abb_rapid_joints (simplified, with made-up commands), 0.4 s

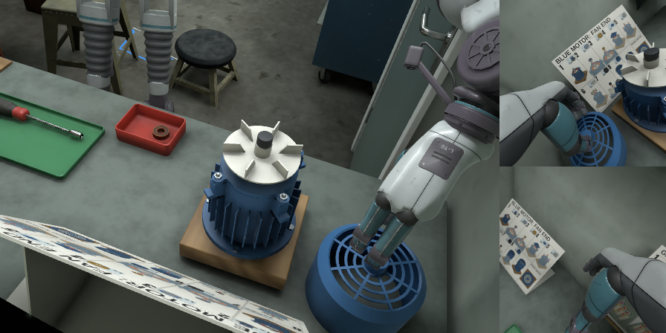R joints 84 37 -62 116 47 -97 64, 683 -70 364, 0 0 -100, 100 0 0, 119, tips 21 -14 152, 30 130 154, 6 130 155. L joints 102 63 -109 67 125 -42 -46, 781 550 171, -1 -1 -100, -83 55 1, 46, tips 21 -25 153, 34 -92 154, 9 -91 154. Torso joints 539. Base. Camera 1102 328 621, -68 6 -73, -4 99 12
T_ROB_R: MoveAbsJ [83.8,37.3,-61.5,115.5,46.7,-97.0,64.0], v10, fine, tool0;
T_ROB_R: g_MoveTo 119.0;
T_ROB_R: Set_thumb [21.3,-13.6,151.9];
T_ROB_R: Set_index [30.0,129.6,153.6];
T_ROB_R: Set_middle [5.7,130.3,154.5];
T_ROB_L: MoveAbsJ [102.0,62.6,-108.9,66.9,124.9,-42.1,-45.8], v10, fine, tool0;
T_ROB_L: g_MoveTo 46.0;
T_ROB_L: Set_thumb [21.2,-25.0,153.1];
T_ROB_L: Set_index [34.0,-91.6,154.4];
T_ROB_L: Set_middle [9.2,-91.3,154.5];
Set_torso [538.8];
Set_base [0.0,0.0,0.0];

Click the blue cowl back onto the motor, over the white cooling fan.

T_ROB_R: MoveAbsJ [83.6,37.3,-61.6,115.4,46.7,-96.8,64.0], v10, fine, tool0;
T_ROB_R: Set_index [30.0,129.5,153.6];
T_ROB_R: Set_middle [5.7,130.2,154.5];
T_ROB_L: MoveAbsJ [99.7,61.1,-108.1,62.7,127.0,-41.4,-48.0], v60, fine, tool0;
T_ROB_L: g_MoveTo 46.3;
T_ROB_L: Set_thumb [21.4,-24.7,153.1];
T_ROB_L: Set_middle [9.3,-91.3,154.4];
Set_torso [539.7];
